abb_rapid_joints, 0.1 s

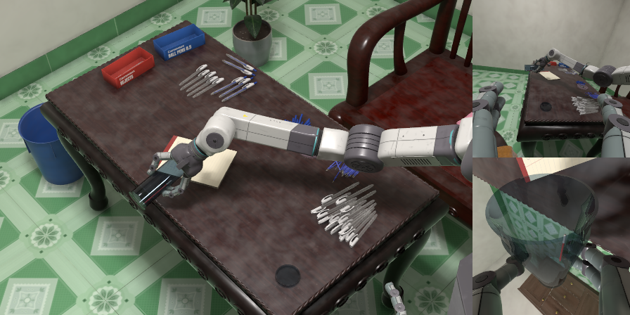R joints 81 24 -9 43 -144 54 12, 977 -396 81, 72 7 -69, -63 48 -61, 50, tips 0 -36 145, 12 30 147, -12 32 146. L joints 4 41 7 144 -90 38 -125, 496 98 256, 54 -83 -10, -82 -55 13, 126, tips 0 75 145, 12 -74 147, -12 -74 147. Torso joints 38. Camera 651 763 1412, 7 -68 -73, -100 -4 -6
T_ROB_R: MoveAbsJ [81.3,23.5,-8.7,43.2,-143.9,53.8,11.6], vmax, fine, tool0;
T_ROB_R: g_MoveTo 50.1;
T_ROB_R: Set_thumb [0.0,-36.0,145.3];
T_ROB_R: Set_index [11.5,30.2,146.6];
T_ROB_R: Set_middle [-11.5,32.3,146.5];
T_ROB_L: MoveAbsJ [3.8,40.7,7.4,143.8,-89.5,38.0,-124.7], vmax, fine, tool0;
T_ROB_L: g_MoveTo 126.1;
T_ROB_L: Set_thumb [0.0,75.2,145.4];
T_ROB_L: Set_index [11.5,-74.1,146.5];
T_ROB_L: Set_middle [-11.5,-74.1,146.5];
Set_torso [37.8];

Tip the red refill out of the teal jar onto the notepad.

T_ROB_R: MoveAbsJ [83.8,22.6,-9.4,38.0,-143.3,51.6,13.6], vmax, fine, tool0;
T_ROB_R: g_MoveTo 35.2;
T_ROB_R: Set_thumb [0.0,-18.9,141.5];
T_ROB_R: Set_index [11.5,18.0,143.8];
T_ROB_R: Set_middle [-11.5,18.2,143.5];
T_ROB_L: MoveAbsJ [3.8,40.7,7.4,143.8,-89.5,38.1,-124.8], vmax, fine, tool0;
